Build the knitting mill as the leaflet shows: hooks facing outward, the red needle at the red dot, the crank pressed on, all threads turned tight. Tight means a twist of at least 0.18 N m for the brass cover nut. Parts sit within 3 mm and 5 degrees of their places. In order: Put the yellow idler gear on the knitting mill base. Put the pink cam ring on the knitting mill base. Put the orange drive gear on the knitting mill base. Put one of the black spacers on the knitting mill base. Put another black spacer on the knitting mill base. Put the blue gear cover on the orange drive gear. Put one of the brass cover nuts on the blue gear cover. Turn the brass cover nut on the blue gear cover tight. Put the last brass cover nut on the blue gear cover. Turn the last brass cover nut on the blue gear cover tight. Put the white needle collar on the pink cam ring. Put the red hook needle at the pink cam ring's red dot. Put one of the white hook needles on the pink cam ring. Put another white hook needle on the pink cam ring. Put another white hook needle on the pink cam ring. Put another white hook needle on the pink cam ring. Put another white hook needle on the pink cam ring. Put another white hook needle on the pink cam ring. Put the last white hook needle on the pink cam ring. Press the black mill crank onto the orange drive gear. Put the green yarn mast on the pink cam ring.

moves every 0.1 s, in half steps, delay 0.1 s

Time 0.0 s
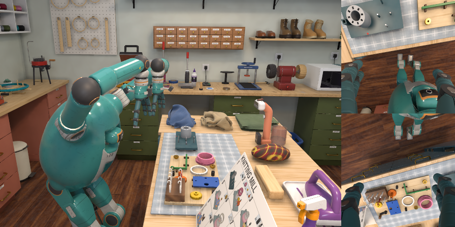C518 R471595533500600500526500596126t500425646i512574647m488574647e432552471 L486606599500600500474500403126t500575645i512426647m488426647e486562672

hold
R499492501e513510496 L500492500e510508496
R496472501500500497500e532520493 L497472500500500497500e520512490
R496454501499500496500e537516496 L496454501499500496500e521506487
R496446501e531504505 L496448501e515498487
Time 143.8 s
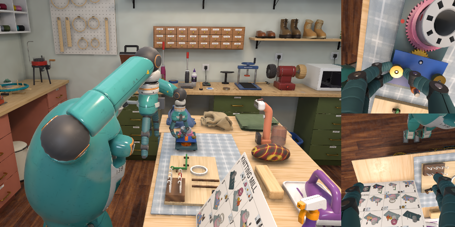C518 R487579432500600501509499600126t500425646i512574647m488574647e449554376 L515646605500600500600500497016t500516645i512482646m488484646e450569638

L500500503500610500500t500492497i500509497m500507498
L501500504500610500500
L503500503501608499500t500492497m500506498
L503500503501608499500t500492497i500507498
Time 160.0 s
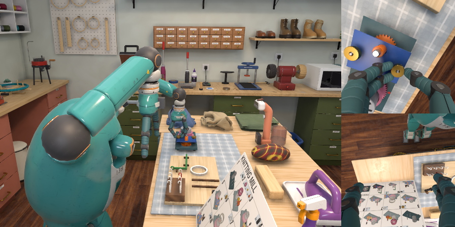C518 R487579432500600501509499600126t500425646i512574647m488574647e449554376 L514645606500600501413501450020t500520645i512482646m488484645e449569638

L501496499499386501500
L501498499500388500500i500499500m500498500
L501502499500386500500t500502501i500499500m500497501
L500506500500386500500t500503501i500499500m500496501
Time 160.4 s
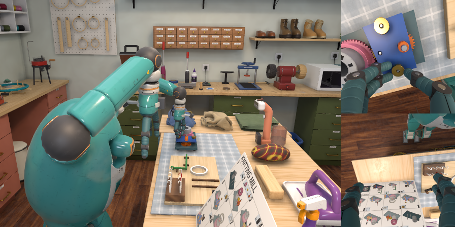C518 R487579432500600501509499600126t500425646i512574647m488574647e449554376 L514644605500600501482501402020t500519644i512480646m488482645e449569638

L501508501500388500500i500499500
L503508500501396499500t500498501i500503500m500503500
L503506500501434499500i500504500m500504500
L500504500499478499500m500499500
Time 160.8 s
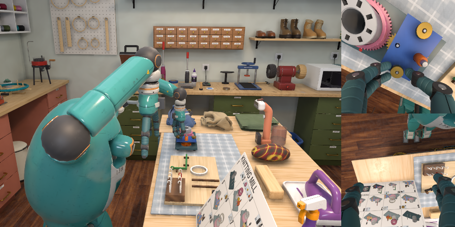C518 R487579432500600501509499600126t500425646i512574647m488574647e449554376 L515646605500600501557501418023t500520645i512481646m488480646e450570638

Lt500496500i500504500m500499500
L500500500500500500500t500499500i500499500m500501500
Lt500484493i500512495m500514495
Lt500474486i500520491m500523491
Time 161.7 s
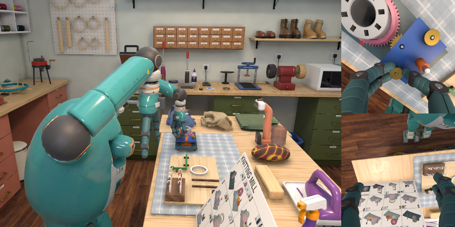C518 R487579432500600501509499600126t500425646i512574647m488574647e449554376 L515646606500600501560500420014t500515644i512487645m488482646e450570638

hold
L499498499500502500500
L500498500500510500500
L501498499500524500500t500472484i500519491m500525489
L501498499500542500500
L499498499499558499500t500474486i500517492m500524490
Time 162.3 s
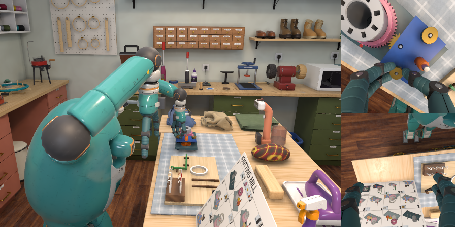C518 R487579432500600501509499600126t500425646i512574647m488574647e449554376 L515646605500600501549501413014t500515644i512487645m488482646e450571638

L499498499499564499500
L499498499500566500500
L499498499500566500500
L500498500500560500500
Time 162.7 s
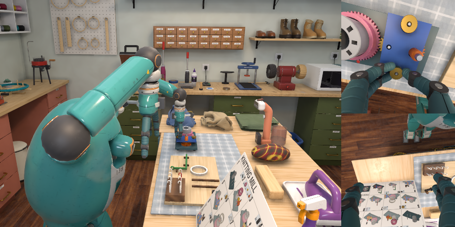C518 R487579432500600501509499600126t500425646i512574647m488574647e449554376 L515646605500600500502500400014t500515644i512487645m488482646e450570638

L500498500499538499500
L500498500500518497500
L499498501501520499500t500471483i500520491m500527488
L499498501500530500500
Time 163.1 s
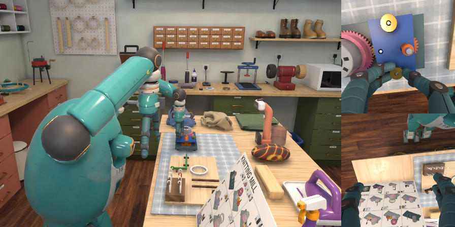C518 R487579432500600501509499600126t500425646i512574647m488574647e449554376 L514646605501600501476501403014t500515644i512487645m488482646e449570638

L499498501500536500500t500473485i500518492m500525489
L500498503500536500500t500469481i500521490m500528486
L501498501500522500500t500466478i500523488m500531484
Lt500465477i500525488m500532484
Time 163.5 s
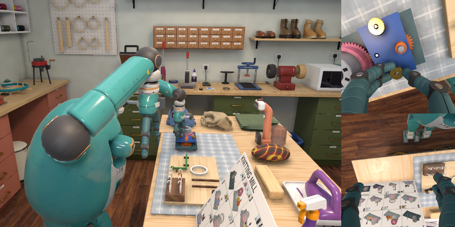C518 R487579432500600501509499600126t500425646i512574647m488574647e449554376 L514646605501600500452501412013t500515644i512487645m488482646e449570638

hold
Li500524488
L500498503500502500500i500523488m500531484
L500498500500520500500
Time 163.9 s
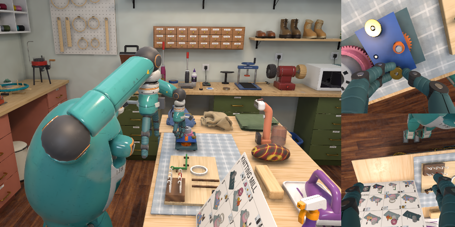C518 R487579432500600501509499600126t500425646i512574647m488574647e449554376 L514646605501600500451501413013t500515644i512488645m488482646e449570638

L500498500500540500500
L500498500500554500500t500466478
L499498501500562500500
L499498501500566500500
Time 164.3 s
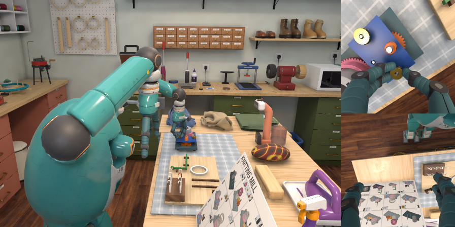C518 R487579432500600501509499600126t500425646i512574647m488574647e449554376 L514646605501600500422501438013t500515644i512488645m488482646e449570638

L499498501499562499500
L499498501499538499500
L500498500500516500500
L501498501500520500500t500468481i500521490m500529486
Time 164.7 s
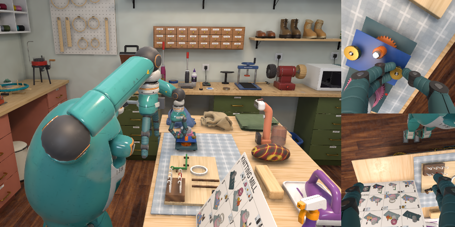C518 R487579432500600501509499600126t500425646i512574647m488574647e449554376 L513646605501600500407501464013t500515644i512488645m488482646e448569638

L500498503500532500500t500473485i500516493m500525489
L500498503500536500500t500474486i500515493m500524489
L500498503500534500500t500471483i500518491m500527487
L500498503500522500500t500468480i500521489m500529485
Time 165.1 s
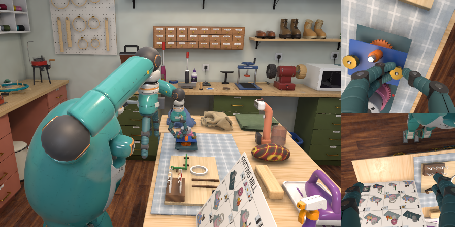C518 R487579432500600501509499600126t500425646i512574647m488574647e449554376 L513646605501600500401501489013t500515644i512487645m488482646e448569638

Lt500466478i500523488m500531484
hold
L501498501
Lt500473485i500518492m500524489
L503498503501498501500t500490496i500506498m500509497
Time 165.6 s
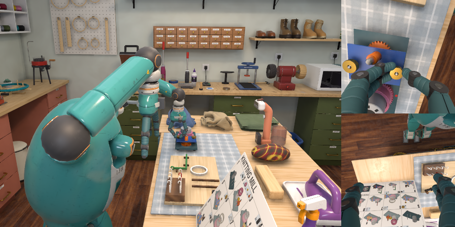C518 R487579432500600501509499600126t500425646i512574647m488574647e449554376 L513646605501600500400501493013t500515644i512488645m488482646e448569638

L504496504503492503500t500501500i500499500m500499500
L504494504501452501500t500502500i500498500m500498500
L504492504500410500500t500502500i500497500m500497500
L503492503500390500500t500500499
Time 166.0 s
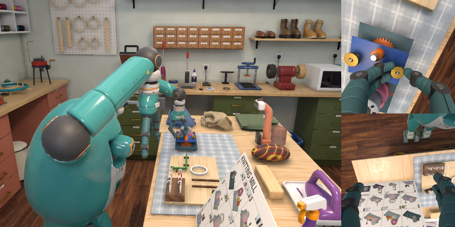C518 R487579432500600501509499600126t500425646i512574647m488574647e449554376 L514645605500600500409500459020t500520645i512485646m488480646e449569638

L501492499500384500500m500499500
L501496499500388500500
L501498499500388500500i500498500
L501502499500388500500t500502500i500496500
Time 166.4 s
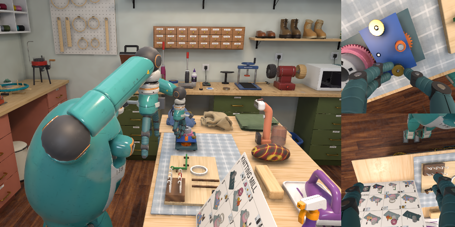C518 R487579432500600501509499600126t500425646i512574647m488574647e449554376 L514644605500600501472501404020t500519644i512484645m488479646e449569638

L501506499500388500500t500503501i500496501
L501510501500388500500i500496501m500499500
L501508501500394500500t500499501i500502501m500503500
L501506501500434500500t500497501i500504501m500504501
